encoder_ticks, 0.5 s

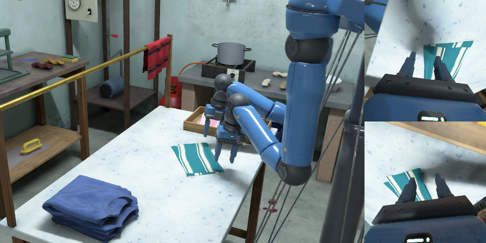R joints -10 -1 116 6 -109 -104, 429 -133 51, 9 11 -99, -89 -43 -13, 49. L joints -39 -11 126 -5 -109 -27, 322 45 51, 14 -1 -99, 89 45 12, 48. Torso joints 670. Base. Camera -20 1345 759, 34 -85 -39, -92 -39 5
1936,2038,3366,2115,810,867,49,1608,1923,3482,1992,813,1745,48,670,0,0,2048

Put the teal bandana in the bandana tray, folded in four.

1867,2038,3378,2093,824,1151,58,1713,1979,3447,2027,801,1426,57,670,0,0,2048
